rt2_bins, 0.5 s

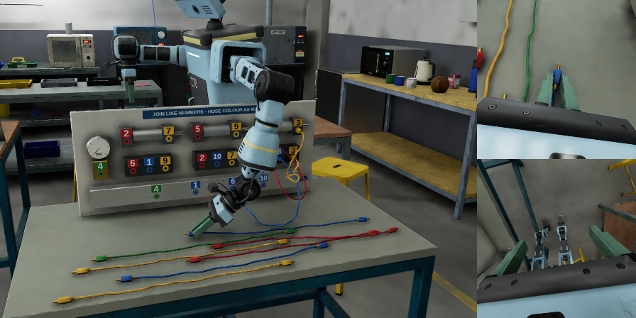R 346 -120 326, 0 0 -100, 0 -100 0, 110. L 250 577 26, 75 -12 -65, -17 -99 0, 14. Base. Camera 580 1835 671, -33 -89 -30, -94 34 1

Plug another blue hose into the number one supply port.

0 128 128 128 128 128 128 0 117 108 152 127 128 69 255 128 128 128
